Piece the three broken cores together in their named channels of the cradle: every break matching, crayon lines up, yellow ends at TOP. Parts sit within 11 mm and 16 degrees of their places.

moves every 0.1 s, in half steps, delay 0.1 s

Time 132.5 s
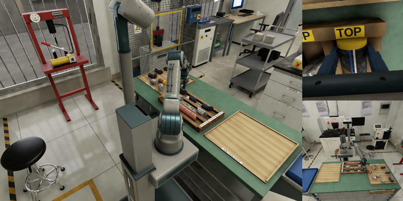C538 R561717562500600500580500559049e533612491

hold
hold
R500492500
R500480500
R503460497
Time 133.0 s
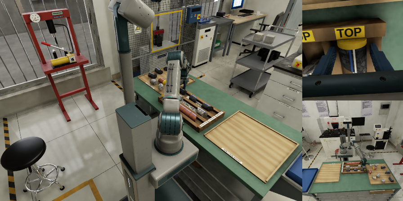C538 R561717562500600500580500559060e533612491

R505442494
R512436489501498498500
R523442483501496498500
R534448476501496498540
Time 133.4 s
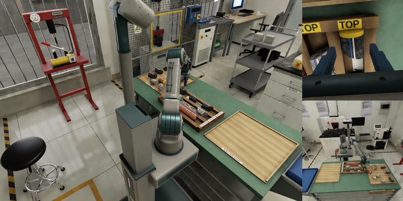C538 R562706561500600500580500560060e532606487

R540448471503496497540
R542436470501496496540
R543418468501494496518
R543400468500494497500
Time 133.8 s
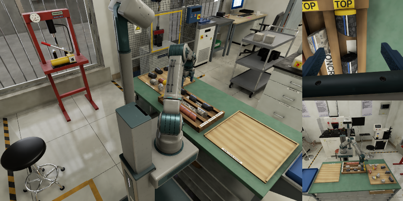C538 R570693555502600502578497562101e534598481

R541380467501494498500
R543362468503494497500
R543348468501496496500
R537348472500496497500
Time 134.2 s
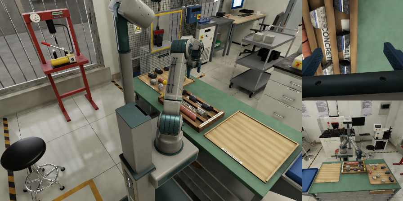C538 R579667548504600504575494566110e536588470

R531364476500496497500
R523394483
R515430489
R507462495
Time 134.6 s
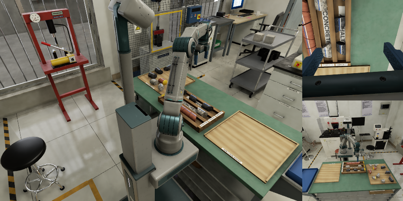C538 R586638543507600504573492568110e538584464

hold
R500498500
hold
hold
B500500502
